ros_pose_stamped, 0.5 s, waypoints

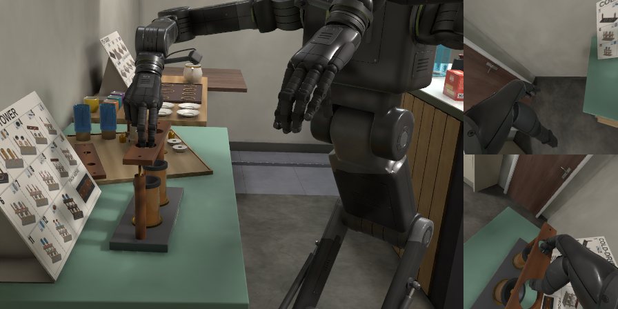R 472 -235 202, 1 0 -100, 74 67 1, 60, tips 14 10 124, 24 84 125, 6 84 125, -10 43 56, -22 41 51. L 511 200 344, 0 0 -100, -100 0 0, 96, tips 15 12 123, 21 -106 124, 4 -106 125, -13 -107 122, -28 -104 102. Base. Camera 1140 632 528, -70 -65 -31, -69 72 4
right_pose: {position: {x: 0.4715, y: -0.2350, z: 0.2019}, orientation: {x: 0.404, y: 0.915, z: 0.001, w: 0.006}}
right_gripper: {position: 0.0596}
right_thumb: {thumb_x: 0.0136, thumb_y: 0.0097, thumb_z: 0.1243}
right_index: {index_x: 0.0235, index_y: 0.0841, index_z: 0.1255}
right_middle: {middle_x: 0.0058, middle_y: 0.0844, middle_z: 0.1251}
right_ring: {ring_x: -0.0105, ring_y: 0.0426, ring_z: 0.0561}
right_little: {little_x: -0.0219, little_y: 0.0415, little_z: 0.0511}
left_pose: {position: {x: 0.5115, y: 0.1995, z: 0.3442}, orientation: {x: 0.707, y: -0.707, z: 0.000, w: 0.000}}
left_gripper: {position: 0.0960}
left_thumb: {thumb_x: 0.0151, thumb_y: 0.0120, thumb_z: 0.1231}
left_index: {index_x: 0.0211, index_y: -0.1057, index_z: 0.1242}
left_middle: {middle_x: 0.0040, middle_y: -0.1062, middle_z: 0.1253}
left_ring: {ring_x: -0.0125, ring_y: -0.1069, ring_z: 0.1215}
left_little: {little_x: -0.0281, little_y: -0.1044, little_z: 0.1022}
base: {forward: 0.0000, left: 0.0000, turn_left: 0.000}

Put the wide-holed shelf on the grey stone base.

right_pose: {position: {x: 0.4711, y: -0.2346, z: 0.1937}, orientation: {x: 0.404, y: 0.915, z: 0.001, w: 0.006}}
right_gripper: {position: 0.0447}
right_thumb: {thumb_x: 0.0164, thumb_y: 0.0506, thumb_z: 0.1143}
right_index: {index_x: 0.0221, index_y: 0.0637, index_z: 0.1227}
right_middle: {middle_x: 0.0048, middle_y: 0.0627, middle_z: 0.1200}
right_ring: {ring_x: -0.0102, ring_y: 0.0424, ring_z: 0.0561}
right_little: {little_x: -0.0215, little_y: 0.0415, little_z: 0.0510}
left_pose: {position: {x: 0.5117, y: 0.1995, z: 0.3441}, orientation: {x: 0.707, y: -0.707, z: 0.000, w: 0.000}}
